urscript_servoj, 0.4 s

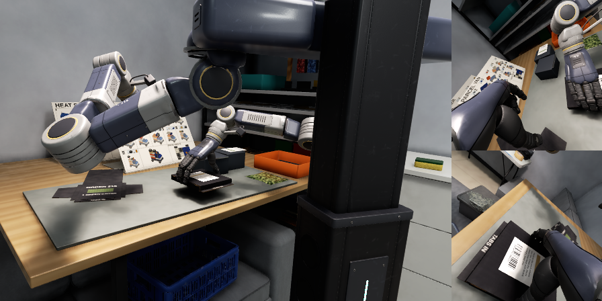R joints -4 61 -65 62 85 -75 -61, 427 151 57, 0 2 -100, -43 90 2, 96, tips 15 -26 116, 21 120 116, 4 119 118, -12 120 113, -28 112 96. L joints 80 66 -60 102 89 -78 -23, 469 328 221, 14 -10 -98, -80 57 -17, 50, tips 15 -2 125, 15 -92 126, 6 -44 74, -10 -41 66, -22 -39 59. Torso joints 622. Base. Camera -548 384 363, 93 -30 -20, -30 -95 4
servoj([-0.0645, 1.0693, -1.1376, 1.0851, 1.4901, -1.3129, -1.0579]) # right
rq_move(0) # right
set_thumb([0.015, -0.026, 0.116]) # right
set_index([0.021, 0.120, 0.116]) # right
set_middle([0.004, 0.119, 0.118]) # right
set_ring([-0.012, 0.120, 0.113]) # right
set_little([-0.028, 0.112, 0.096]) # right
servoj([1.4034, 1.1604, -1.0544, 1.7732, 1.5448, -1.3669, -0.4003]) # left
rq_move(121) # left
set_thumb([0.015, -0.002, 0.125]) # left
set_index([0.015, -0.092, 0.126]) # left
set_middle([0.006, -0.044, 0.074]) # left
set_ring([-0.010, -0.041, 0.066]) # left
set_little([-0.022, -0.039, 0.059]) # left
set_torso([0.622])
set_base([0.000, 0.000, 0.0000])

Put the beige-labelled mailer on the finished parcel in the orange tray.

servoj([-0.0509, 1.0652, -1.1362, 1.0925, 1.4925, -1.3180, -1.0648]) # right
set_thumb([0.015, -0.016, 0.120]) # right
set_index([0.020, 0.108, 0.120]) # right
set_middle([0.004, 0.112, 0.120]) # right
servoj([1.3940, 1.1654, -1.0574, 1.7787, 1.5376, -1.3632, -0.3855]) # left
rq_move(122) # left
set_index([0.015, -0.091, 0.126]) # left
set_little([-0.021, -0.039, 0.059]) # left
set_base([0.020, -0.055, 0.0435])
